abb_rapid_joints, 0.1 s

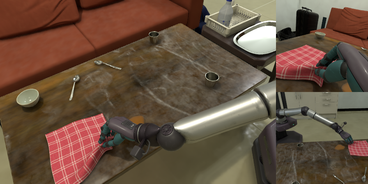R joints -20 78 3 32 93 -29 -55, 901 236 46, 60 21 -77, 73 -52 43, 0, tips 17 36 125, 21 51 126, 5 49 126, -12 48 121, -27 49 109. Torso joints 235. Camera 691 525 639, 18 -65 -74, -98 -21 -5
MoveAbsJ [-20.1,77.9,2.5,32.5,93.1,-28.6,-54.5], vmax, fine, tool0;
g_MoveTo 0.0;
Set_thumb [17.4,36.1,125.0];
Set_index [21.0,51.5,125.9];
Set_middle [4.9,49.5,125.8];
Set_ring [-12.4,47.9,120.6];
Set_little [-27.1,48.8,109.3];
Set_torso [234.5];

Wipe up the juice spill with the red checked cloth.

MoveAbsJ [-20.2,74.6,4.0,37.6,98.7,-31.7,-60.0], vmax, fine, tool0;
Set_thumb [18.5,68.4,110.2];
Set_index [19.0,31.1,117.1];
Set_middle [5.0,40.8,121.1];
Set_ring [-11.4,46.2,119.6];
Set_little [-27.2,48.7,109.3];
Set_torso [233.4];
